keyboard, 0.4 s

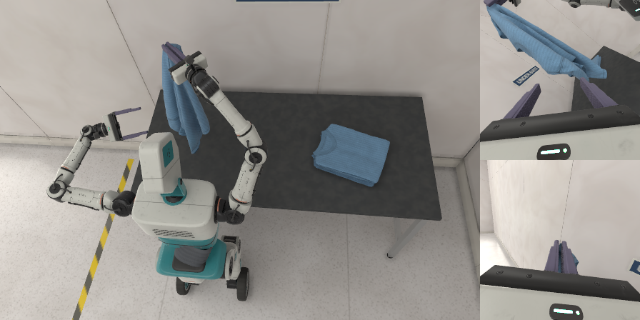R -352 913 1034, -62 0 78, 78 0 62, 7. L -592 1345 1040, 98 -6 16, 16 71 -68, 103. Base. Camera 2553, -8 86 51, 100 9 0

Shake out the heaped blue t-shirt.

L> d9 r3 w11 i14 e5 j5 x7
